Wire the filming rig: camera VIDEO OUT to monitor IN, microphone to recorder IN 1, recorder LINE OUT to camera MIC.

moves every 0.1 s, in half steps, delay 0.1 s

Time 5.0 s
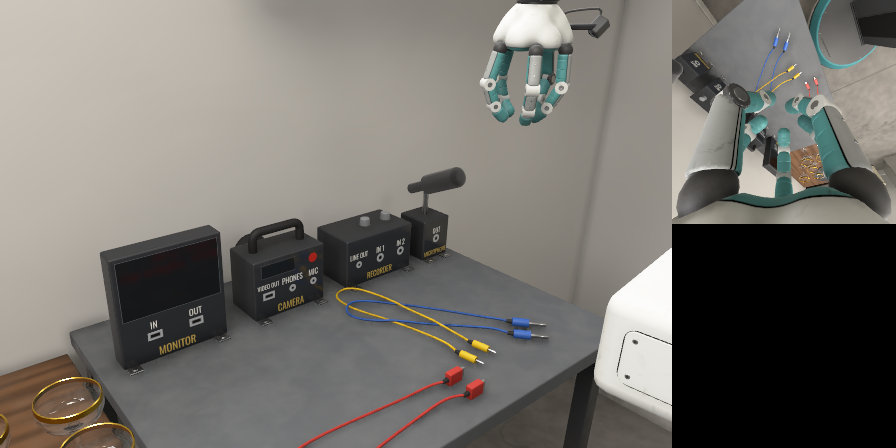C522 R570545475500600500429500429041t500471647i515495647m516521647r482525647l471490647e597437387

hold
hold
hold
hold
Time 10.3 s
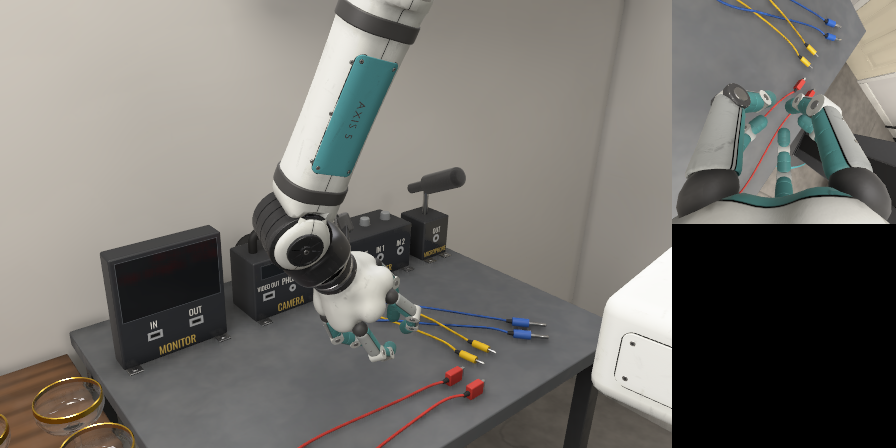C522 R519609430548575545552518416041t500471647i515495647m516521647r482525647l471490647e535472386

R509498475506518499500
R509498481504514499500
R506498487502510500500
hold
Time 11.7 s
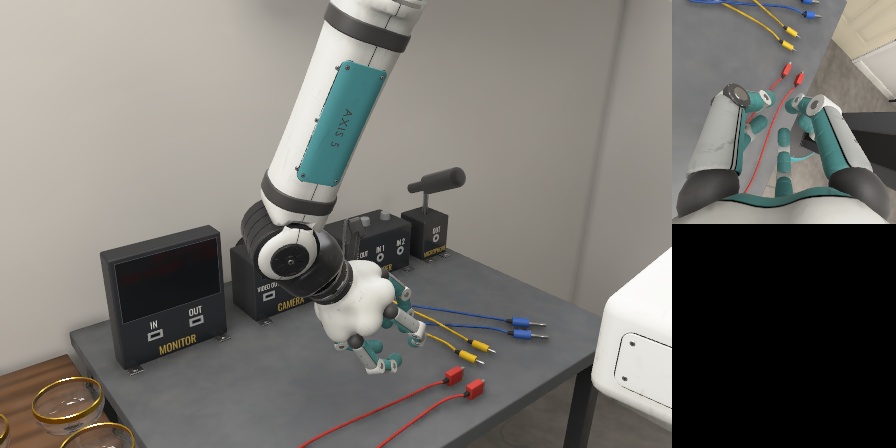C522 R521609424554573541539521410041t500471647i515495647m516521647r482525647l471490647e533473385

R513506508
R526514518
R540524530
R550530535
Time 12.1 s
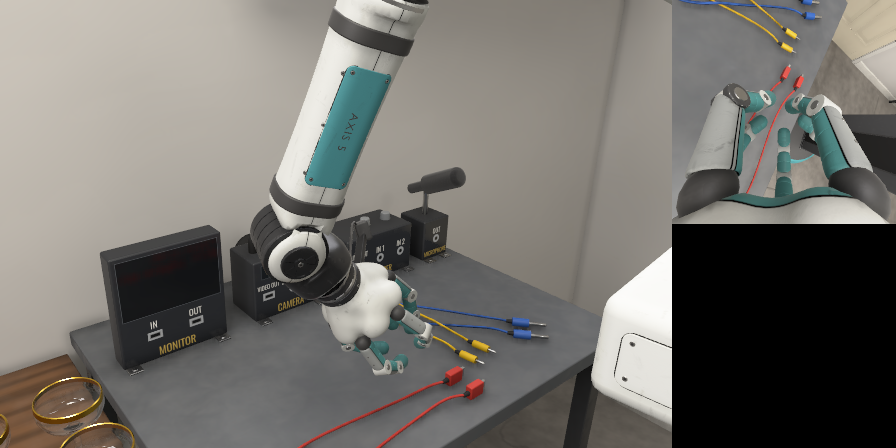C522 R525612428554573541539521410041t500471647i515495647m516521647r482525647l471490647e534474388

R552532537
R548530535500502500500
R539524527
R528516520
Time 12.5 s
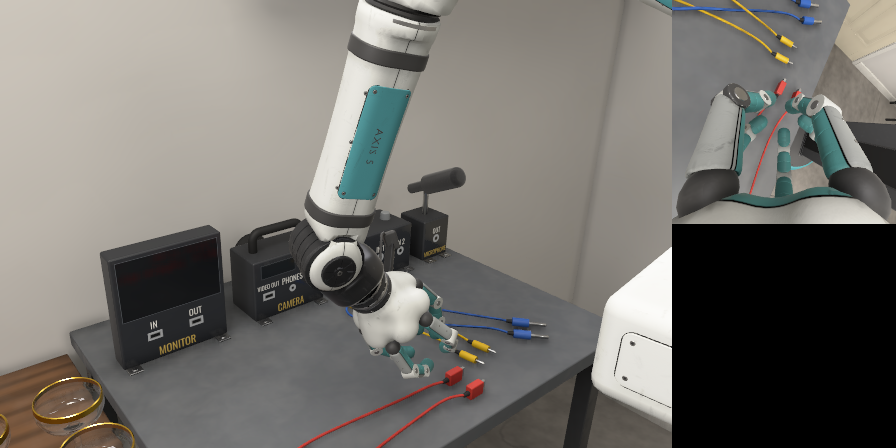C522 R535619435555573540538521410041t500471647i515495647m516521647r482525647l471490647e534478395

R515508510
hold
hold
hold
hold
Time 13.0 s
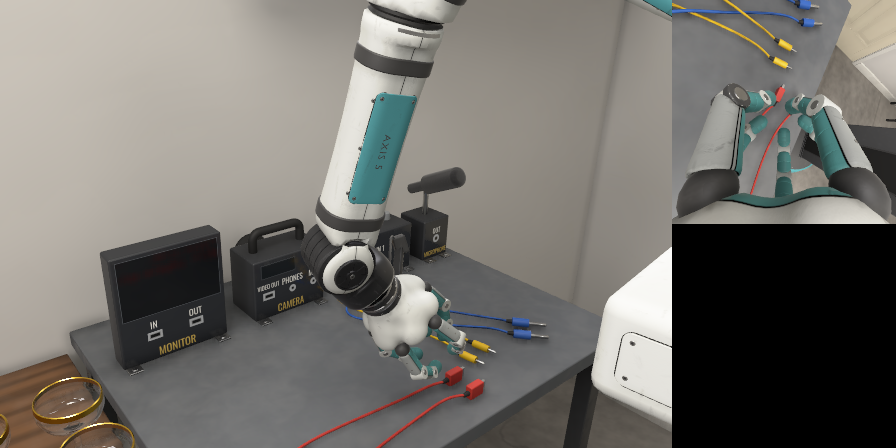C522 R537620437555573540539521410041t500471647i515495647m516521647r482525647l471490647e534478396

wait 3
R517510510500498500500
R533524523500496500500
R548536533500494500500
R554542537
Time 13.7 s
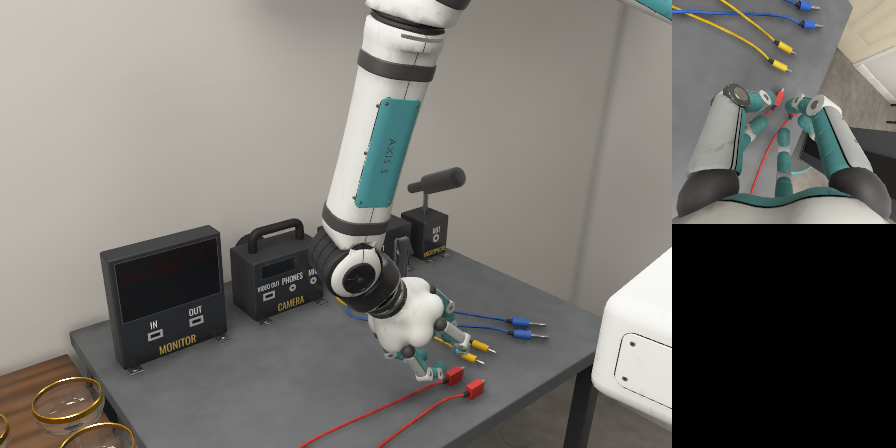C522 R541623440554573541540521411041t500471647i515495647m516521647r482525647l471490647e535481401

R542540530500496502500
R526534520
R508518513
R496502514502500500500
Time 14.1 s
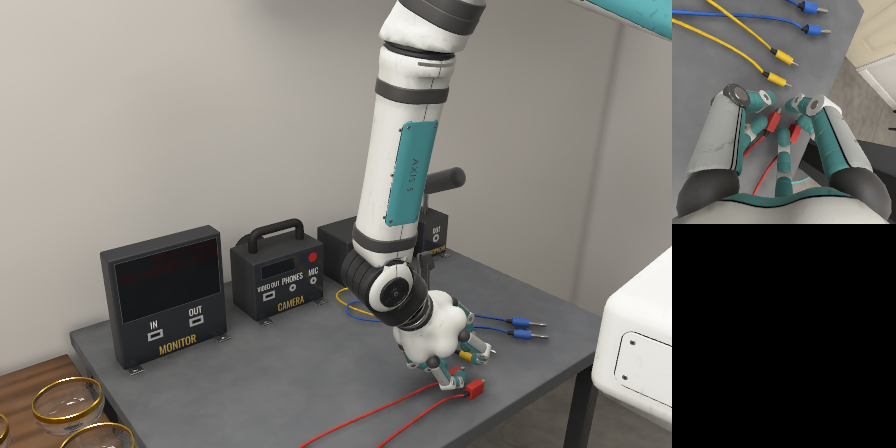C522 R548632446553573542542520412041t500471647i515495647m516521647r482525647l471490647e535487407

R492492515
R492490517
R489492519
R488496517
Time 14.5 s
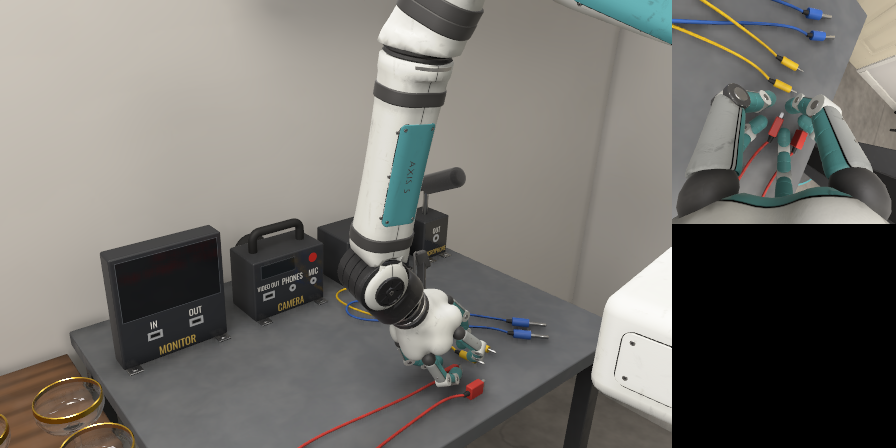C522 R546630449553573543542521412041t500471647i515495647m516521647r482525647l471490647e536486408

R488498517
R486496516
R485482504
R483464488
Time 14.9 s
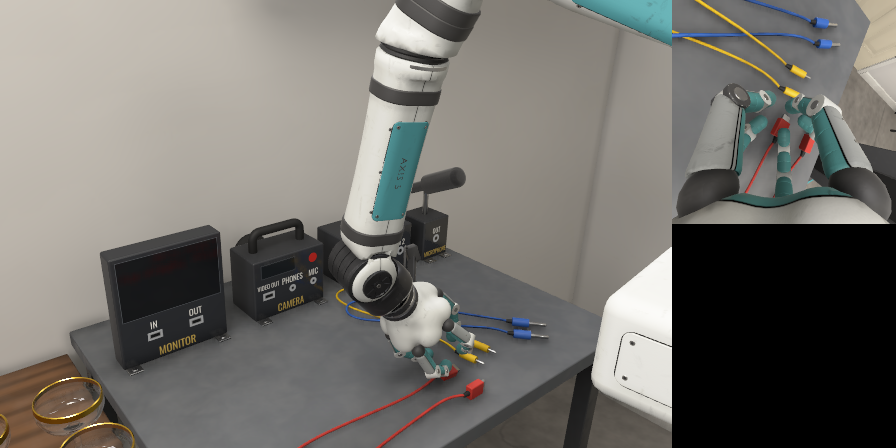C522 R542630452553573543542521412041t500471647i515495647m516521647r482525647l471490647e536486408

R475456462
R467460443
R471470444
R479478459
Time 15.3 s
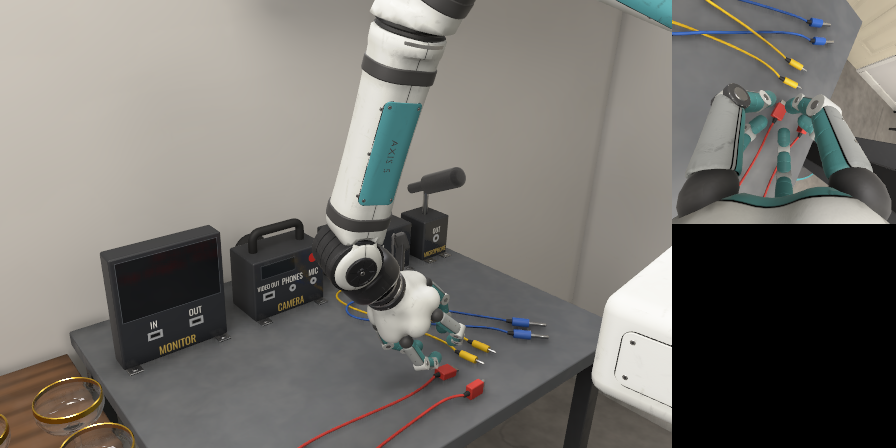C522 R536622444553573543542522412041t500471647i515495647m516521647r482525647l471490647e535480399

R490488481
hold
hold
R515512508500504500500
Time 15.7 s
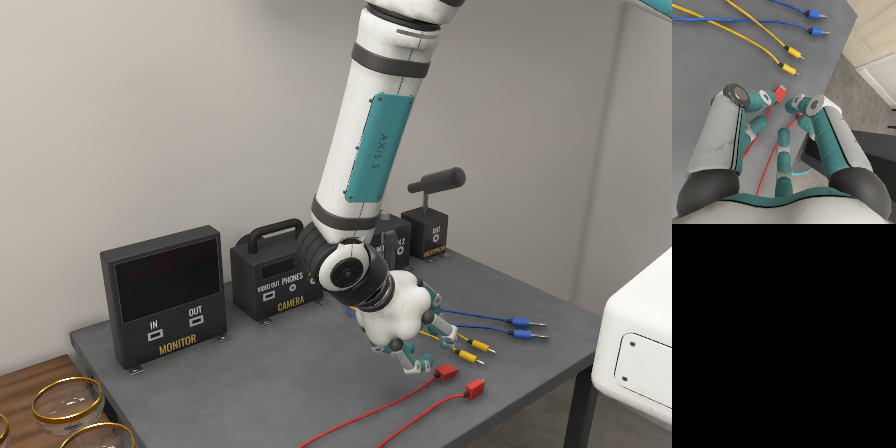C522 R534620440553573543542521412041t500471647i515495647m516521647r482525647l471490647e534479397

R528526518500506500500
R537538527500506500500
R540540530500506500500
R539540525500506500500
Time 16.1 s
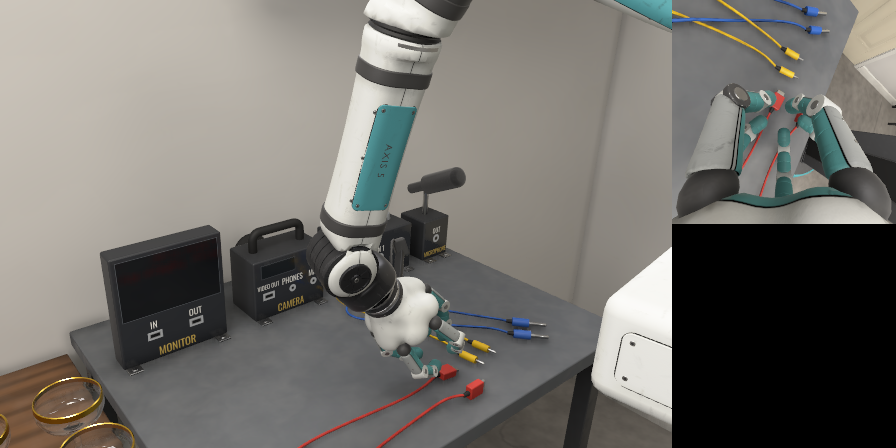C522 R540626444555573541539521410041t500471647i515495647m516521647r482525647l471490647e534485403

R531536522500506502500
R520528513
R511520508500500500500
R506510503
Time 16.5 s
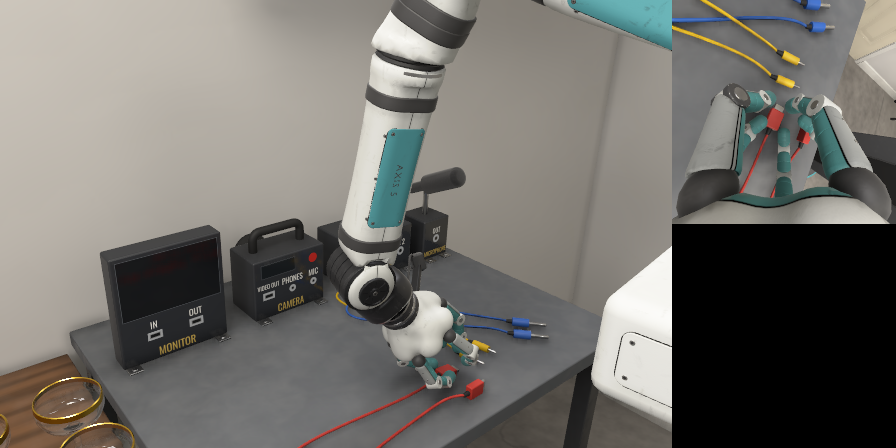C522 R545633448556573539535521409041t500471647i515495647m516521647r482525647l471490647e534490408

hold
hold
Rr506492500l510503500
Rr507490501l512504501
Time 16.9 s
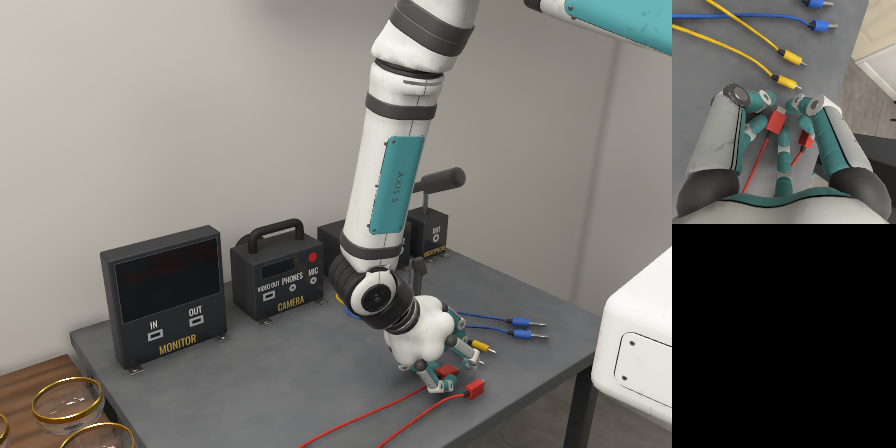C522 R545634448556573539536521409041t500471647i515495647m516521647r482525647l471490647e534490408

Rr507490501
Rr505489500l510507500
Rr503486498l510511498
Rr502484497l510513497
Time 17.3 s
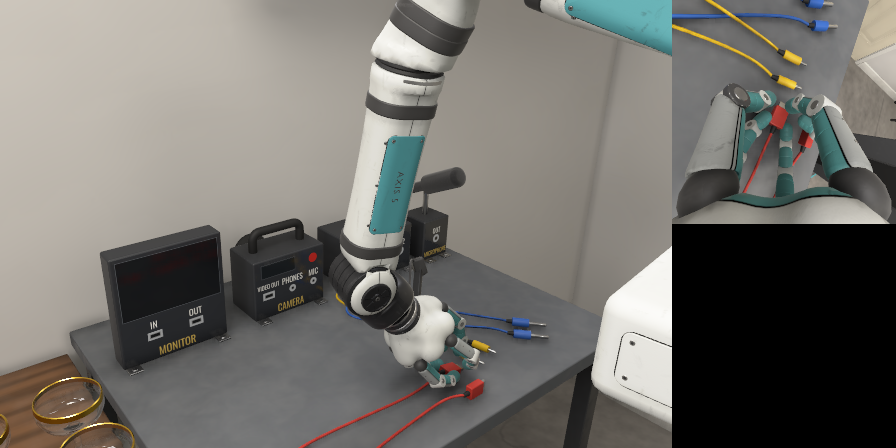C522 R545634448556573539536521409036t500471647i515495647m516521647r490521650l480490650e534490408

hold
Rr499485496l508512496
hold
hold
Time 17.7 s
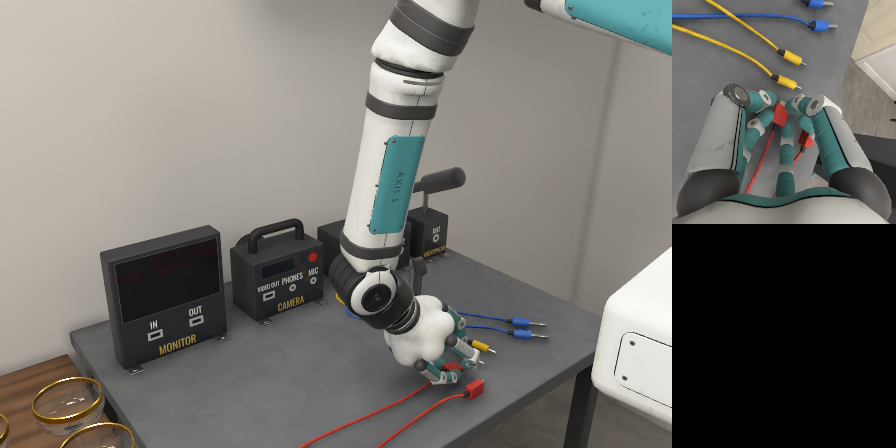C522 R545634448556573539536521409035t500471647i515495647m516521647r492520651l482490651e534490408

R502478500
R502456502500498500500
R496434514500492500500
R490422527500482500500
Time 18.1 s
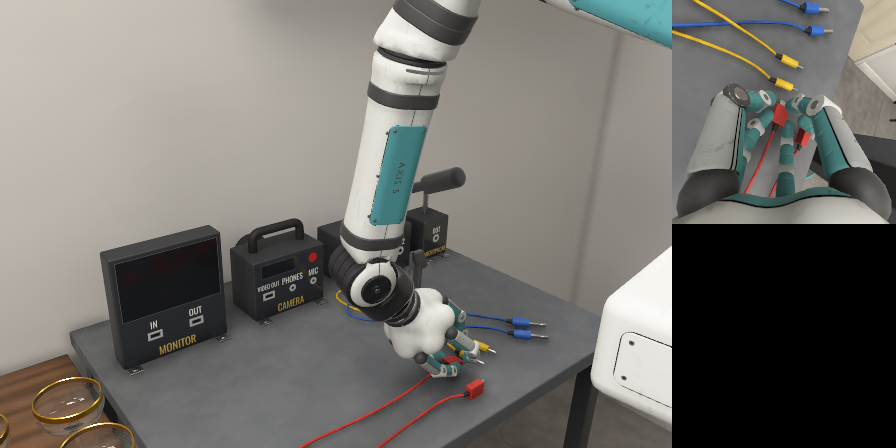C522 R545628449556573540537521410035t500471647i515495647m516521647r492520651l482490651e537483407

R482418548500468500500
R478422562500458500500
R479438568502454500500
R481456566502454500500
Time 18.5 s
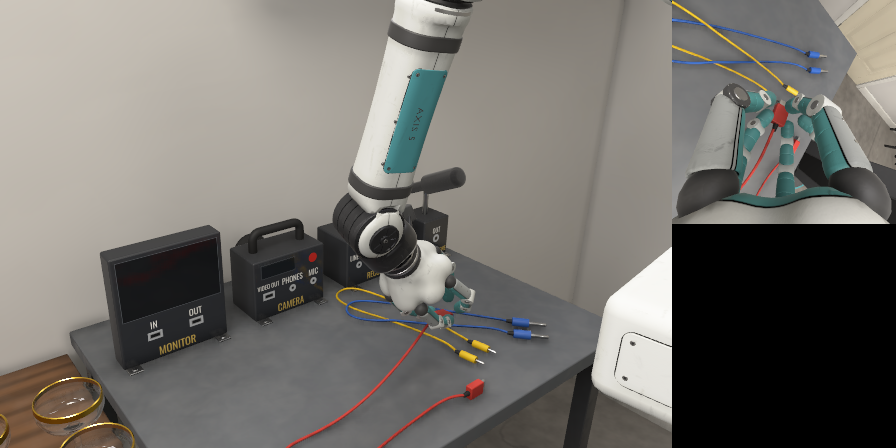C522 R540611460544573552558521422035t500471647i515495647m516521647r492520651l482490651e545470405

R484474562500452500500
R484484558500452500500
R486494557502452500500
R487498555502454502500
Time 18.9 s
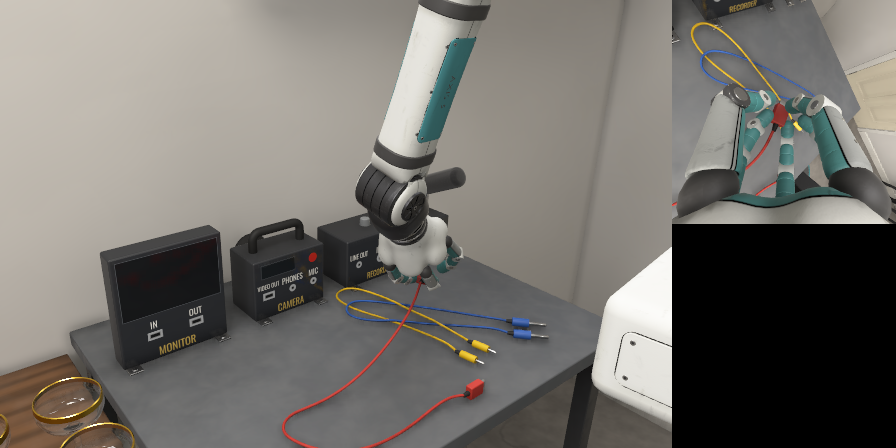C522 R535607473524573564582521446035t500471647i515495647m516521647r492520651l482490651e552467409

R487498555502452502500
R488498557502452500500
R488498557500452500500
R484498558500452502500
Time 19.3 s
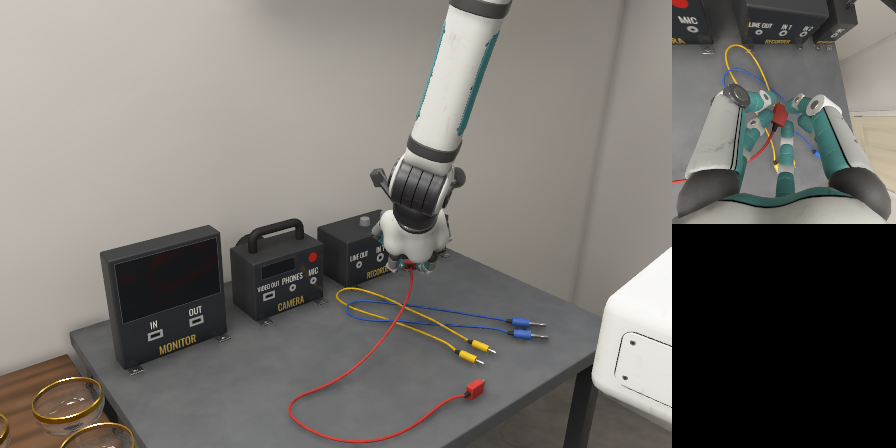C522 R531607486500572569595521478035t500471647i515495647m516521647r492520651l482490651e558467415

R479496564500454502500
R474496571502454502500
R470494577502458500500
R465492578500462500500
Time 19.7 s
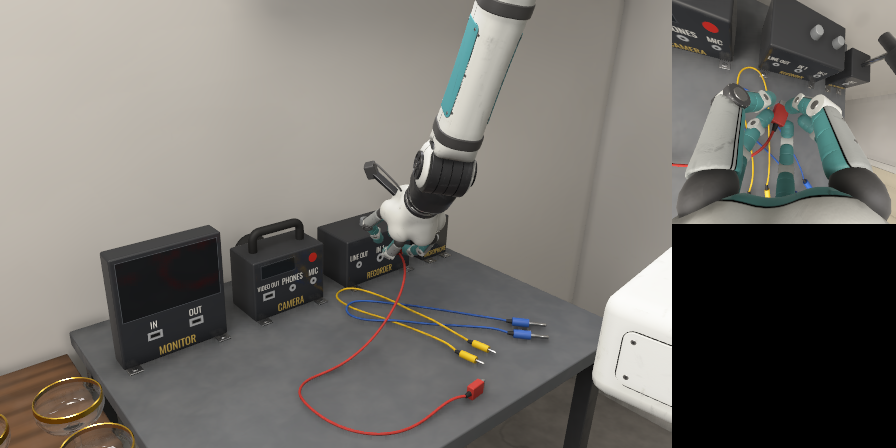C522 R526606500477572565597522511035t500471647i515495647m516521647r492520651l482490651e565470424

R464488574500468502500
R467490564500474502500
R468490556502476500500
R473492549502480500500
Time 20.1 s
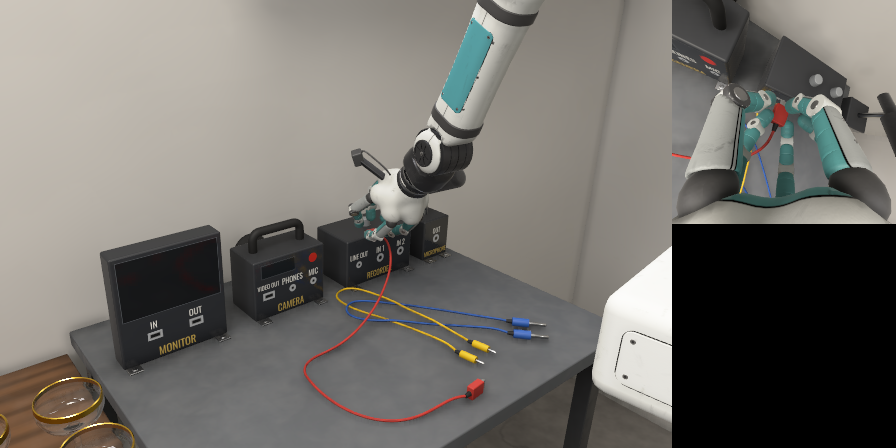C522 R518605515463572558592522532035t500471647i515495647m516521647r492520651l482490651e568475430

R478492542500484500500
R488494527500490500500
hold
R500498498
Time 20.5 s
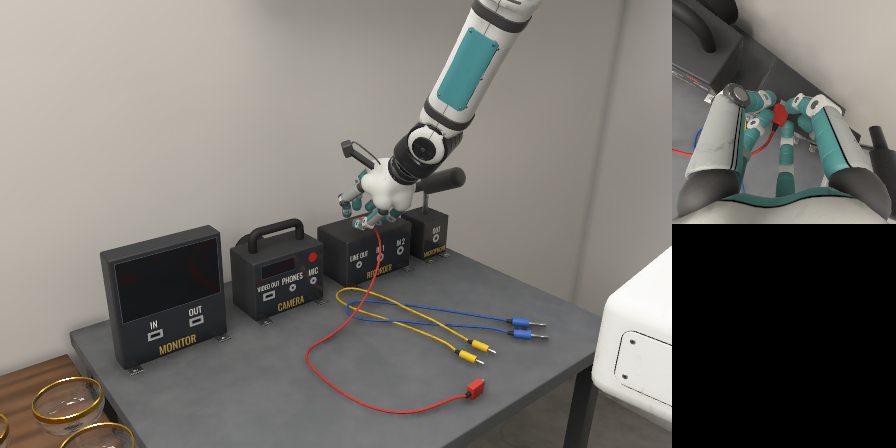C522 R514604523458572555589521541035t500471647i515495647m516521647r492520651l482490651e569478432

hold
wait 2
R500498498
R501498496
hold
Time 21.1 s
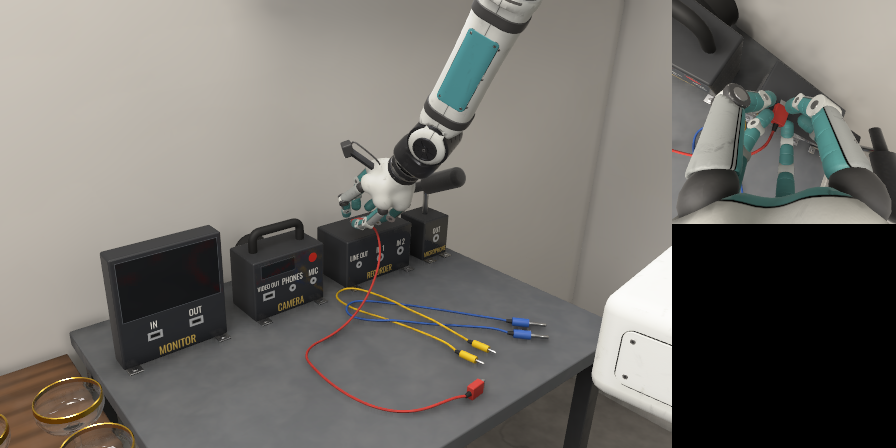C522 R513604523458572555589521541035t500471647i515495647m516521647r492520651l482490651e569478432

hold
Rt500504500i496501500m498498500
Ri494502500
hold
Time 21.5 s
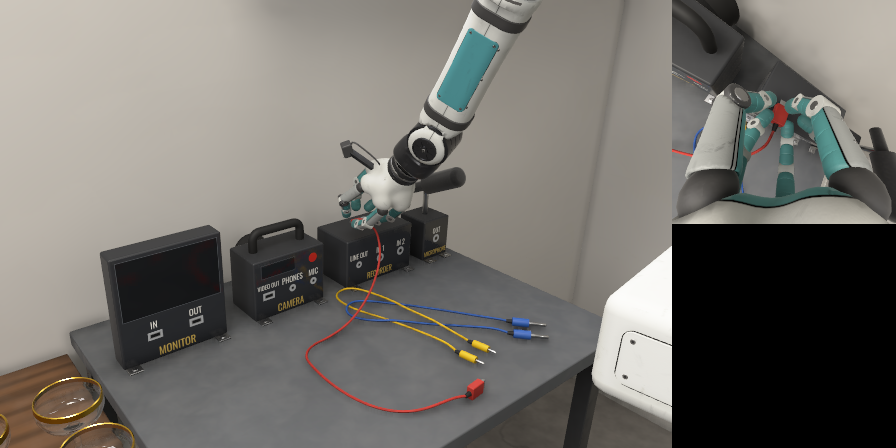C522 R513604522458572555589521541032t500474647i513496647m515520647r492520651l482490651e569478432

hold
hold
hold
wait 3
R503512492
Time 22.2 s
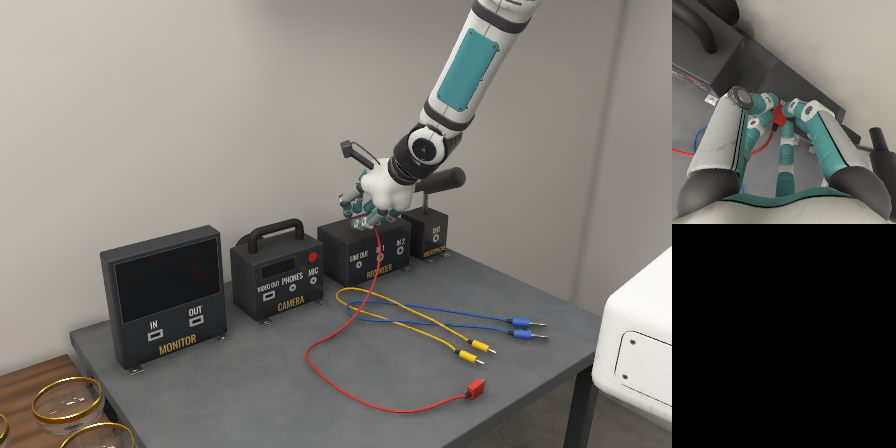C522 R513604522458572555589521541031t500475647i510497647m514519647r492520651l482490651e569478432

R506524489
R508528487
R507524491
R505520493
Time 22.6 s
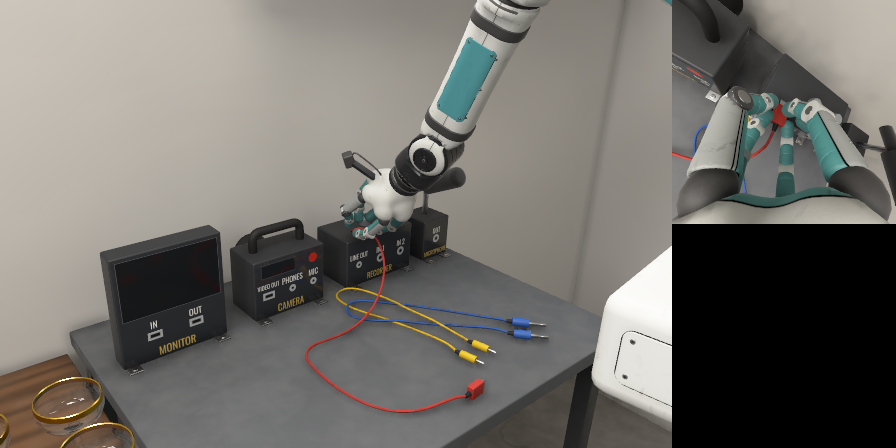C522 R514609520458572555589521541031t500475647i510497647m514519647r492520651l482490651e568481433

R500514498
R500514498
R500514498
R500516500
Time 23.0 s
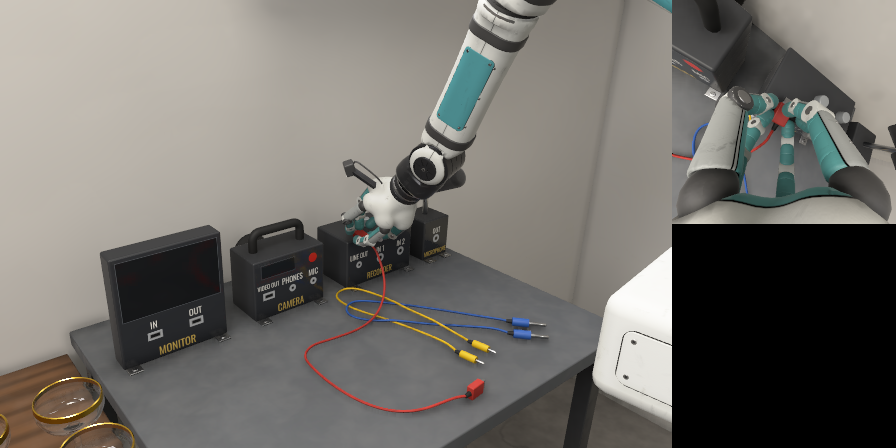C522 R514612520457572555589521541030t500475647i510497647m514519647r494519650l484489650e568483434

R500518500
Rr494487497l503513497
Ri497501499r493488498
Ri494502498r494487498l503514498
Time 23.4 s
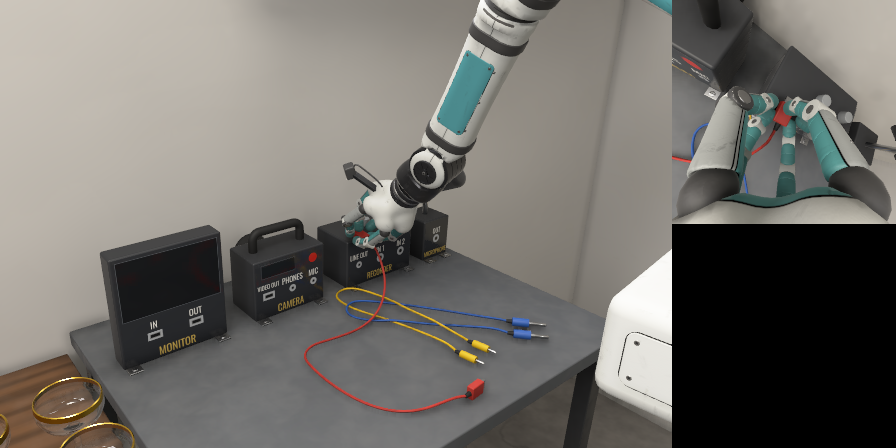C522 R514613520457571555589521541029t500475647i512496647m514519647r496518650l486488649e567484435

Ri492503497
R500514500500498500500t500506500i505498499m497496500r496499497l496503497
R500516500503498504500i509497498r494499495l495504496
R502516500509500509500i510497498r493498495l495505496
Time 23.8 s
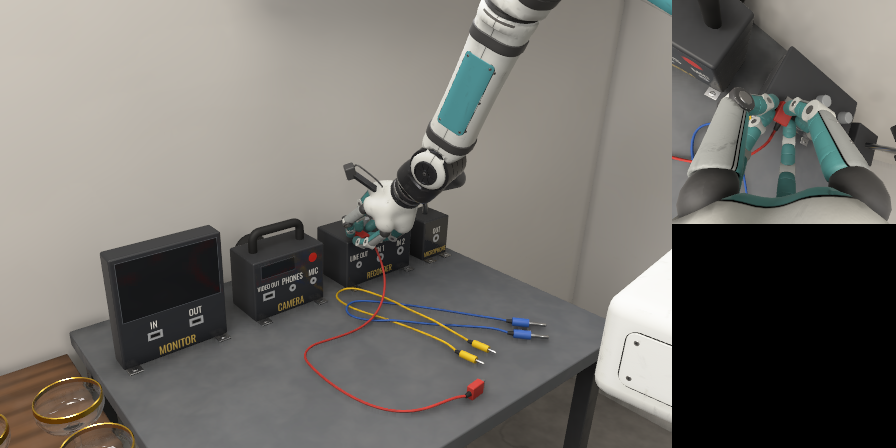C522 R514614520456570556588522542025t500479647i514495646m512517647r496519647l485488647e568485435

R504510497515500512500i508497499r492497497l495506497
R505504495520500515500r493496498l497507498
R504504497520500515500t500502499i500500499m498498499r497499500l499503500
R504504497520500515500t500510495i487504495m491489493r506491496l511504496
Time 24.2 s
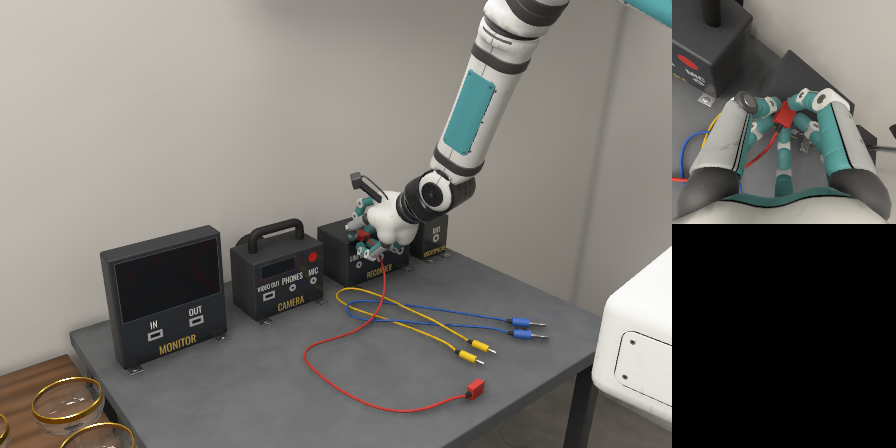C522 R514615520449558564586525545023t500481647i522493645m512515647r487516644l480495644e567489437

R504504499518500515500t500519489i475508486m484479484r514482488l524506487
R502502498513500512500t500526482i467511476m479472472r520474477l532509476
R502502498507500505500t500522485i476508483m481474476r514483485l522506484
R503504496t500517489i481506487m488478483r509488490l511504492
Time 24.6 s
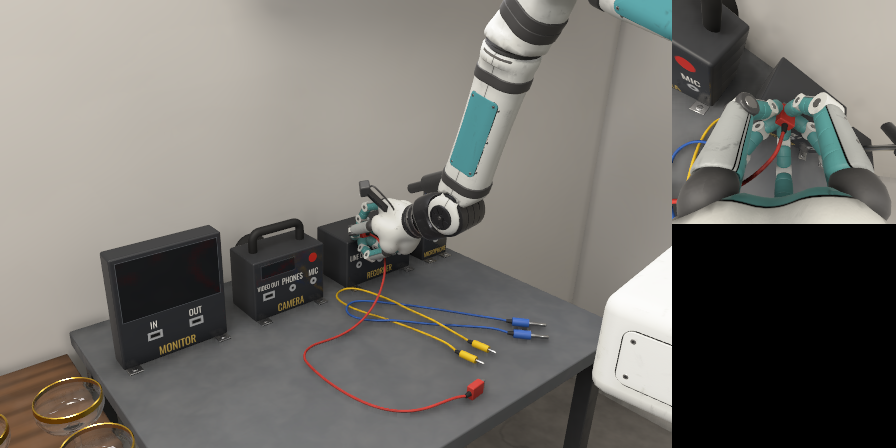C522 R514615520445547569584527548011t500484645i514496643m507514644r495507640l492497640e567493439

Rt500515491i483505489m491480487r506492493l506504496
Rt500513493i485505491m493482489r505493495l503504498
Rt500512493i486504492m494483490r505494496l502504499
Ri488504493m495484491r505495496l508503495
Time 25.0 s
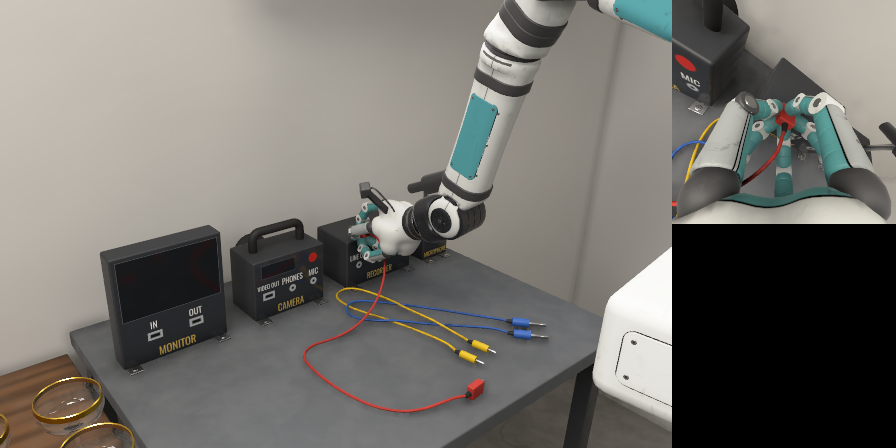C522 R515615520445546570584527548012t500484645i515495643m508514645r494508641l490497642e567493439

Rt500511494i489503494m496485492r505495496l507502496
Rt500512493i487504493m495483490r506493494l509503494
R502502498t500520487i477507484m488475481r511485486l517506486
Rt500523485i474508480m486472477r513482482l521507483
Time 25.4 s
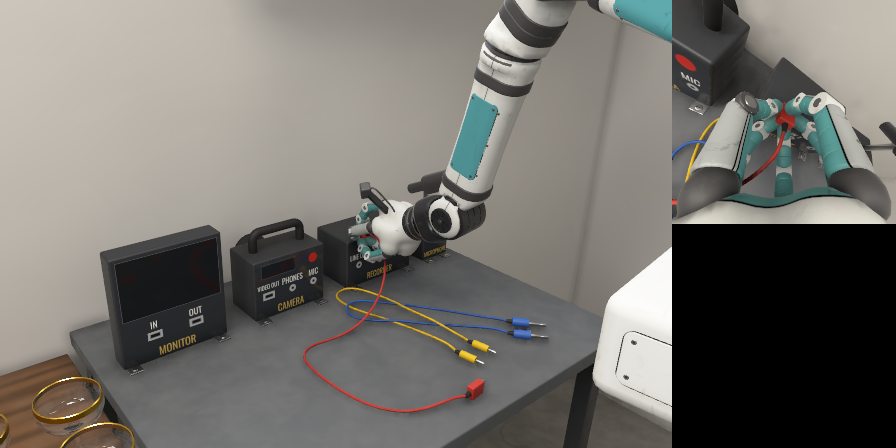C522 R514615520445546570584527548012t500484645i515495643m509513645r495508640l491497641e567493439

hold
R504500497i473509480r512483484l519508485
R510496487l518508485
R520494474
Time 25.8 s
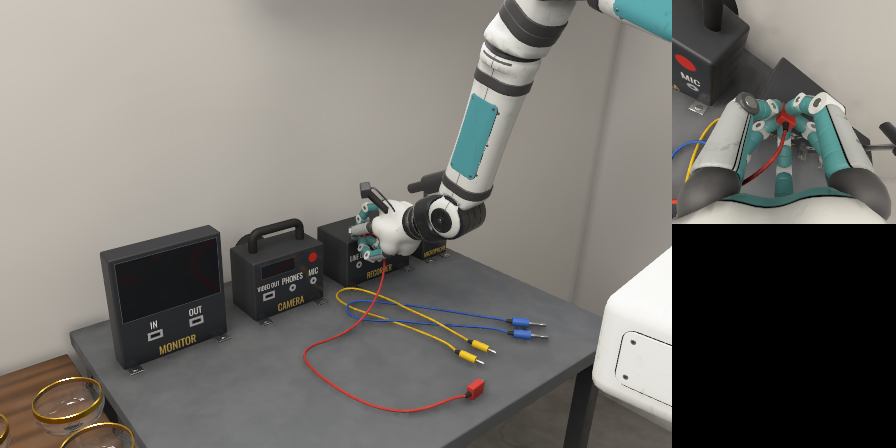C522 R515615519445547570584527548011t500484645i515495643m508513645r495507640l492497640e568492439

R534494458t500520487i476507482m489474481r510485486l516507487
R544494443t500515491i481506487m493479487r506491493l511504492
R538498428500500502500m494478487
R519500418502500502500t500518489i477507484m492476484r508489490l514505489
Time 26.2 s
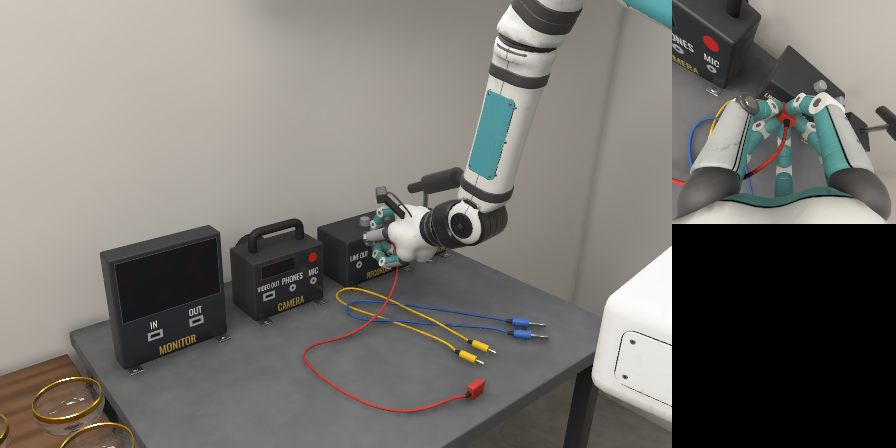C522 R523614508445547569584527547011t500484645i515496643m509514645r495507640l492497641e570487437

R479504414504500503500t500520487i475507481m489473480r510486487l517506486
R440506417505500505500t500522485i472508478m487471477r511484485l519507484
R416506420505500505500t500520487i475507481m489473480r510486487l517506486
R410506421505500505500t500515491i481505487m493478487r506491493l511505492
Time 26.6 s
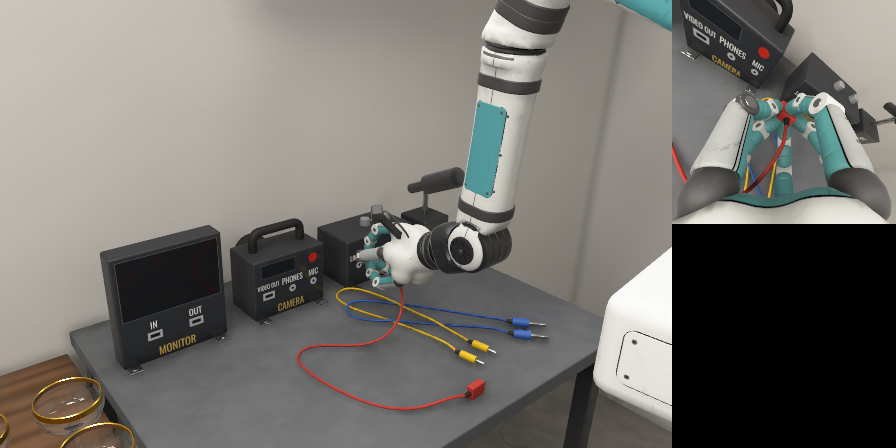C522 R513615490444543571583528548011t500484645i515496643m509513645r495507640l492497640e558488431

R409506423507500505500
R411506426507500505500i480506487
R411506426505500505500m493478486
R409504425505500505500
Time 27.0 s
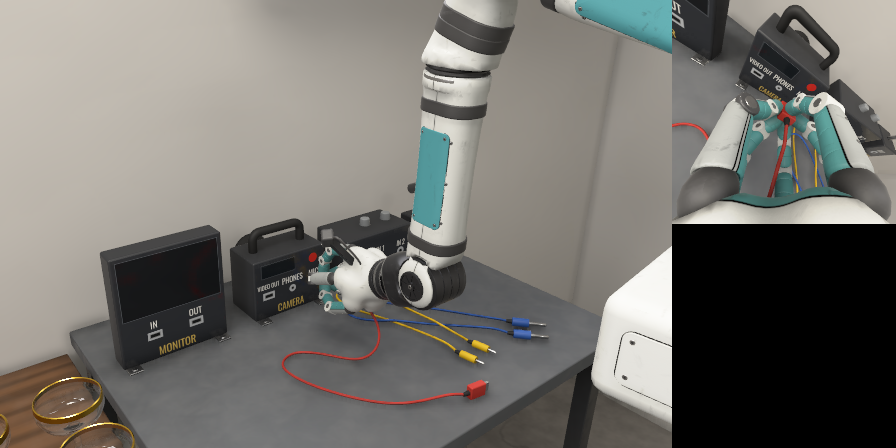C522 R493617474443538573582528549012t500484645i515495644m509514645r495508640l492497641e541492418

R409506423505500505500t500517490m486480484r507490492l512505491
R411506424505500505500
R411506426507500505500
R411504426507500507500
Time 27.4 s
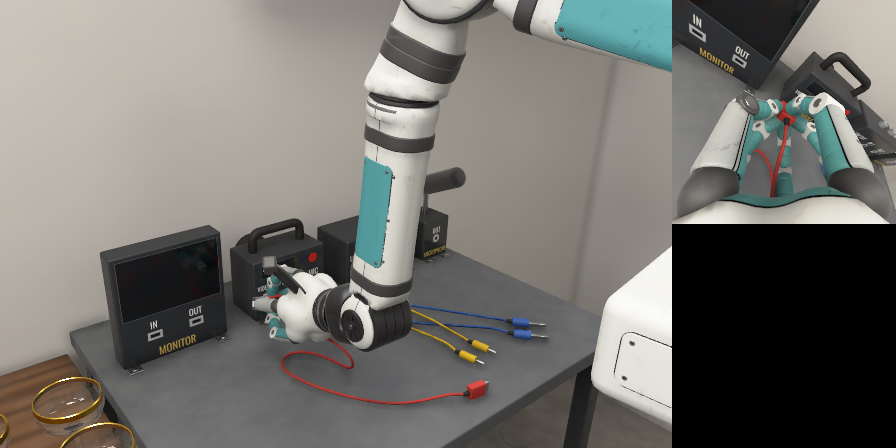C522 R473618458442533575581529551012t500484645i515496643m508514645r495508640l492497641e528498402

R411506426505500507500
R411506428505500505500
R412510436505498505500
R416518452505498505500
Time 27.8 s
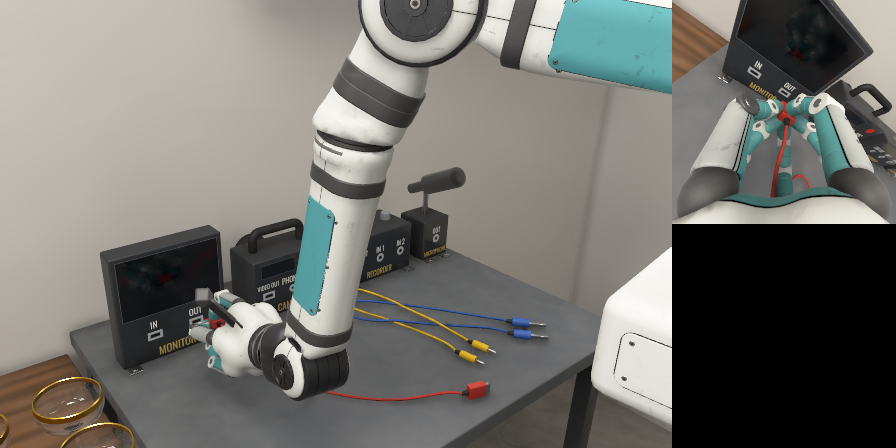C522 R453620443441527576580530552012t500484645i515496643m508514645r495508640l492497641e520506387

R429528489
R447534521
R465532538t500519488i478506485m486477482r509487489l515506489
R477524533t500521486i475507482m484474479r511485487l518507486
